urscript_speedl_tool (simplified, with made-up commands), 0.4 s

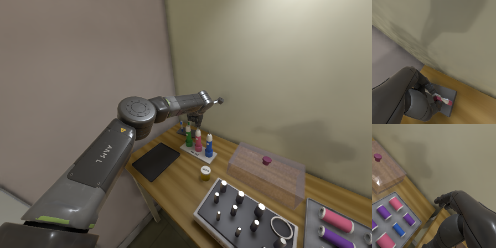R 463 244 30, 0 100 0, 41 0 91, 96, tips 15 -12 123, 21 106 124, 4 106 125, -13 107 122, -28 104 102. L 39 416 612, 0 100 0, 34 0 -94, 1, tips 15 -36 124, 16 -59 125, 6 -44 69, -10 -40 61, -21 -39 55. Base. Head 24 25. Camera 501, -4 55 83, 100 7 0

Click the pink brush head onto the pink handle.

right: speedl(in_tool([0.000, 0.000, 0.000, 0.00, 0.00, 0.00]), a=5)
right: rq_move(0)
right: set_thumb([0.000, 0.000, 0.000])
right: set_index([0.000, 0.000, 0.000])
right: set_middle([0.000, 0.000, 0.000])
right: set_ring([0.000, 0.000, 0.000])
right: set_little([0.000, 0.000, 0.000])
left: speedl(in_tool([0.000, 0.000, -0.117, -0.01, 0.01, 0.21]), a=5)
left: rq_move(255)
left: set_thumb([0.000, 0.000, 0.000])
left: set_index([0.000, 0.000, 0.000])
left: set_middle([0.000, 0.000, -0.008])
left: set_ring([0.000, -0.003, -0.007])
left: set_little([-0.001, -0.003, -0.005])
set_base([0.000, 0.000, 0.000])
set_head([0.00, 0.00])
